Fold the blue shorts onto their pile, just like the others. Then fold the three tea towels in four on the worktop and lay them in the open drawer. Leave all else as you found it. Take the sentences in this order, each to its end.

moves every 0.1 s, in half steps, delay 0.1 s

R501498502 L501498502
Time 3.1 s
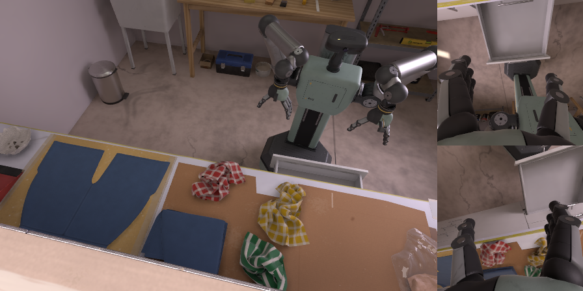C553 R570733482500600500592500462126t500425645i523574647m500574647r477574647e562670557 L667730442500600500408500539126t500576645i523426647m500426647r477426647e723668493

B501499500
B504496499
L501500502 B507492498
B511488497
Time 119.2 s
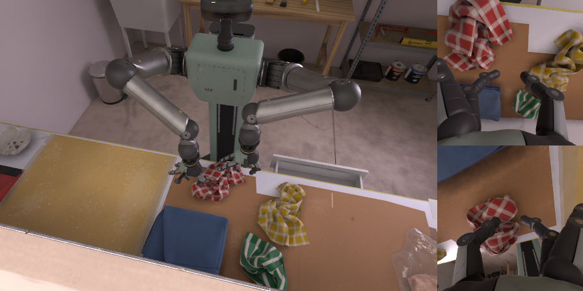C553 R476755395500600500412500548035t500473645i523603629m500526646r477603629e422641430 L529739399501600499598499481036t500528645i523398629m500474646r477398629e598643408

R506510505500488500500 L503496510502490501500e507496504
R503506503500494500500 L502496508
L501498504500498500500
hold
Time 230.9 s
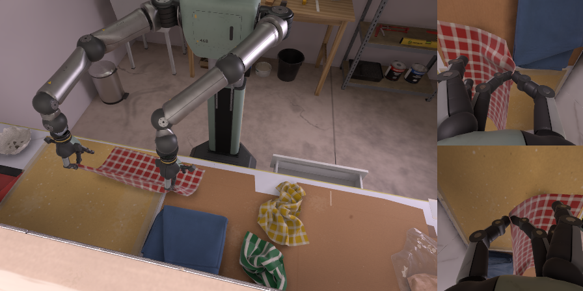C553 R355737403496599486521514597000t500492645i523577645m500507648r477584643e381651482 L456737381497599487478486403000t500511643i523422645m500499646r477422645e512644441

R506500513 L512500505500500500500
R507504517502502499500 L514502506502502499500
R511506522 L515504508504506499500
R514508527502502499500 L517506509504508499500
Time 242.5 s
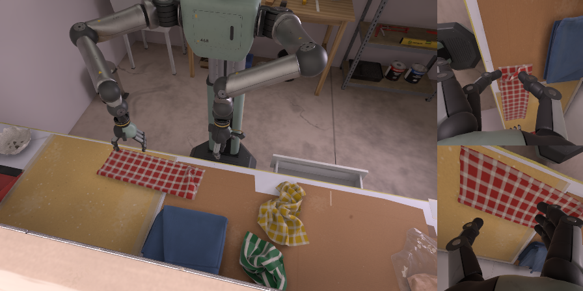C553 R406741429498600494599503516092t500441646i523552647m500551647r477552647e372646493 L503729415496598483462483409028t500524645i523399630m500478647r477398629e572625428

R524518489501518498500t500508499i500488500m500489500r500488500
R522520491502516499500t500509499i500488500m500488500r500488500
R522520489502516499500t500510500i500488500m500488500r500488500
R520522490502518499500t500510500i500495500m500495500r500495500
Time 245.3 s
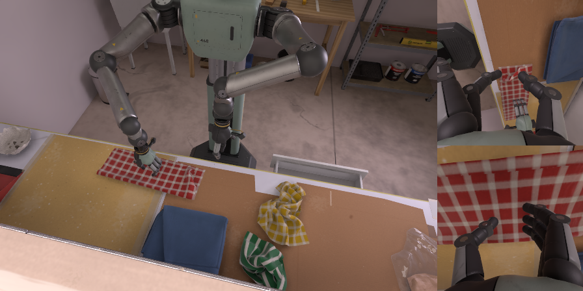C553 R421771420500600500596500472043t500469645i523530647m500530647r477530647e389664477 L503729415496598483462483409028t500524645i523399630m500478647r477398629e572625428

R501514502
R503518503
R503520503
R502518501
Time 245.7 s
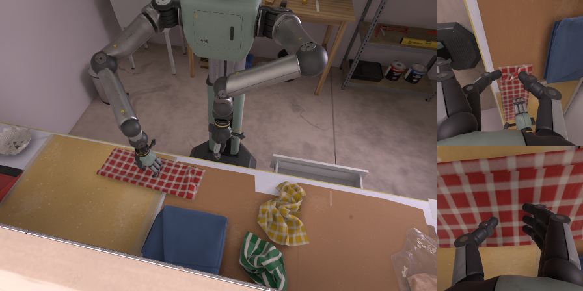C553 R421774420500600500596500472043t500469645i523530647m500530647r477530647e389665477 L503729415496598483462483409028t500524645i523399630m500478647r477398629e572625428

R502514501
R501508502
hold
L501500502
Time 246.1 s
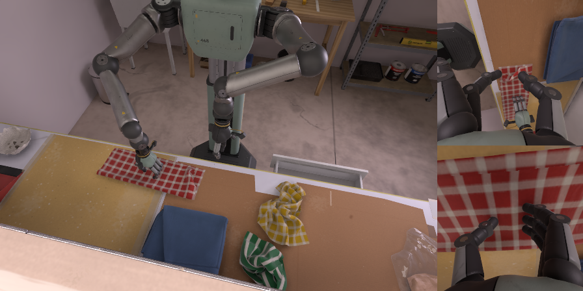C553 R422776420500600500596499472043t500469645i523529646m500530646r477529646e390667476 L504729415496598483462483409028t500524645i523399630m500478647r477398629e572625428

hold
Rt500501500i500499500m500499500r500499500
Rt500505500i500496500m500495500r500496500
hold
Rt500505500i500496500r500496500
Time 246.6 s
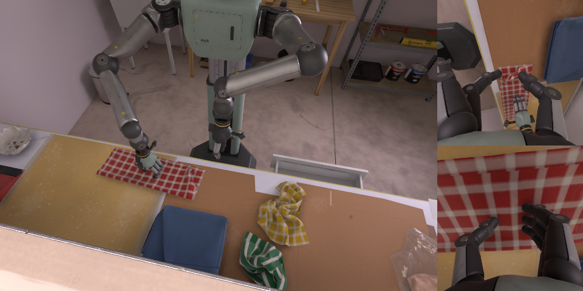C553 R422776420501600500596499472039t500471645i523528646m500528646r477528646e390667476 L504729415496598483462483409028t500524645i523399630m500478647r477398629e572625428

Rt500505500i500496500m500496500r500496500
Rt500505500i500496500m500496500r500496500
Rt500505500i500496500m500496500r500496500
Rt500505500i500496500m500496500r500496500
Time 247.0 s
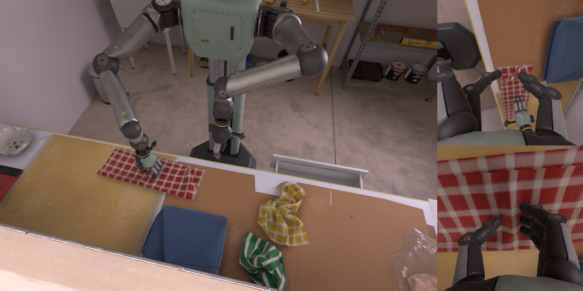C553 R422776420501600500596499472029t500477645i523524646m500524646r477524646e390667476 L504729415496598483462483409028t500524645i523399630m500478647r477398629e572625428

Rt500505500i500496500m500496500r500496500
Rt500505500
Rt500505500i500496501m500496501r500496501
Rt500505500
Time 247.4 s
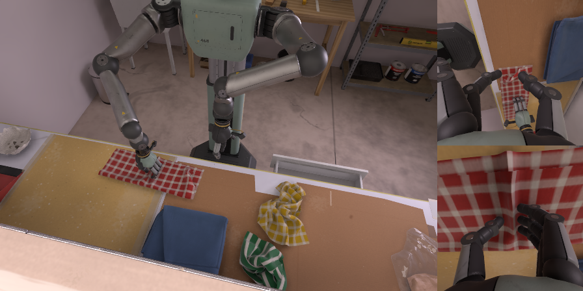C553 R422776420500600500596499472022t500481645i523520646m500520646r477520646e390667476 L504729415496598483462483409028t500524645i523399630m500478647r477398629e572625428

Rt500505500i500496500m500496500r500496500
Rt500505500i500495500m500495500r500495500
Rt500505500i500495500m500495500r500495500
Rt500505500i500495500m500495500r500495500
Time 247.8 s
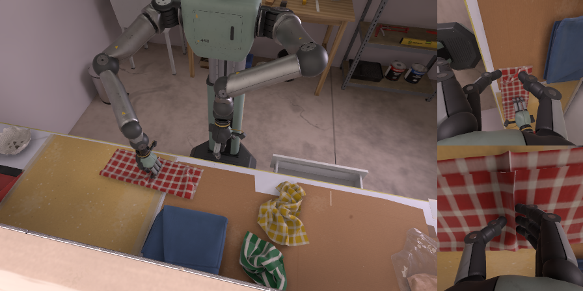C553 R422776420501600500596499472013t500486645i523516646m500516646r477516646e390667476 L504729415496598483462483409028t500524645i523399630m500478647r477398629e572625428

Rt500505500i500495500m500495500r500495500
Rt500505500i500495500m500495500r500495500
Rt500506499i500495500m500495500r500495500
Rt500502499i500495500m500498500r500495500
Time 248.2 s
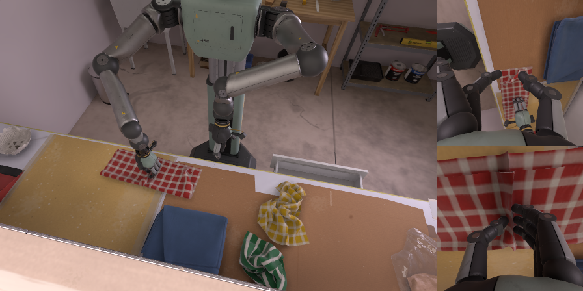C553 R422776420500600499596499472007t500489646i523511647m500513647r477511647e390667476 L504729415496598483462483409028t500524645i523399630m500478647r477398629e572625428

Ri500495500m500499500r500495500
Ri500495500r500494500
Ri500494500r500494500
Ri500494499r500496499
Ri500493499r500499499
